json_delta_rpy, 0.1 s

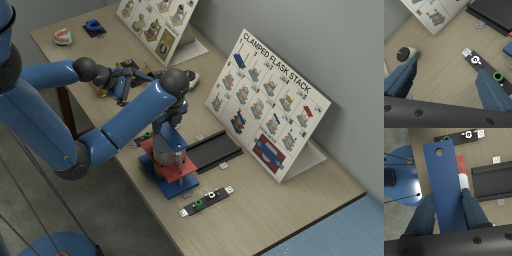R 471 -47 1024, -5 31 -95, 99 16 0, 44. L 482 172 957, 76 -8 -64, -51 -69 -52, 94. Base. Camera 120 -1134 2174, 26 65 -71, 92 -38 -1

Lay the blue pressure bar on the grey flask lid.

{"right": {"position": {"x": 0.4, "y": 0.1, "z": -1.6}, "grip": 0.35}}
